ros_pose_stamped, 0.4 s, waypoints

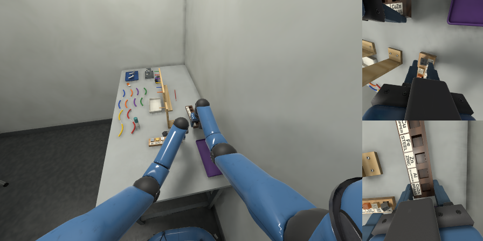R 740 -184 63, 25 3 -97, 12 -99 0, 54. L 653 -60 69, 42 0 -91, -91 -1 -42, 27. Base. Head -6 47. Camera 110 -9 784, 68 -8 -73, -11 -99 0
right_pose: {position: {x: 0.7396, y: -0.1844, z: 0.0629}, orientation: {x: -0.990, y: -0.061, z: -0.127, w: 0.006}}
right_gripper: {position: 0.0536}
left_pose: {position: {x: 0.6531, y: -0.0595, z: 0.0692}, orientation: {x: -0.693, y: 0.688, z: -0.152, w: 0.150}}
left_gripper: {position: 0.0270}
base: {forward: 0.0000, left: 0.0000, turn_left: 0.000}
head: {pan: -0.111, tilt: 0.816}

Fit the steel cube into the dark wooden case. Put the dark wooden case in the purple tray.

right_pose: {position: {x: 0.7397, y: -0.1845, z: 0.0634}, orientation: {x: -0.990, y: -0.061, z: -0.130, w: 0.006}}
right_gripper: {position: 0.0437}
left_pose: {position: {x: 0.6500, y: -0.0609, z: 0.0677}, orientation: {x: -0.686, y: 0.682, z: -0.165, w: 0.193}}
base: {forward: -0.0001, left: 0.0001, turn_left: 0.000}
head: {pan: -0.113, tilt: 0.814}
